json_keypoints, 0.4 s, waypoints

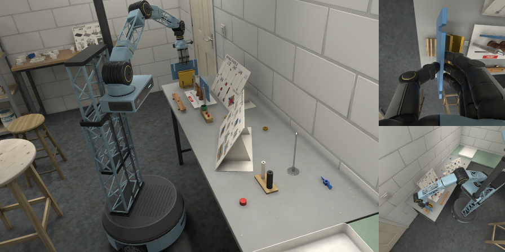R 233 800 201, 6 -12 -99, 45 -88 14, 2, tips 0 -15 176, 30 10 178, 0 11 178, -30 11 178. Base. Camera 855 -1483 1034, -23 82 -52, 97 21 -11
{"arm": {"points": [225.3, 814.9, 320.3, 227.5, 810.1, 199.9, 237.5, 790.3, 202.9], "thumb": [0.0, -14.8, 175.6], "index": [30.3, 10.4, 178.5], "middle": [0.0, 10.9, 178.2], "ring": [-30.3, 11.1, 177.9]}, "base": [0.0, 0.0, 0.000]}

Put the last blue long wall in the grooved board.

{"arm": {"points": [223.6, 799.6, 427.9, 225.4, 794.5, 307.6, 235.4, 777.3, 310.2], "thumb": [0.0, 4.1, 166.8], "index": [30.3, -0.4, 174.3], "middle": [0.0, 1.0, 174.3], "ring": [-30.3, 1.2, 174.0]}}
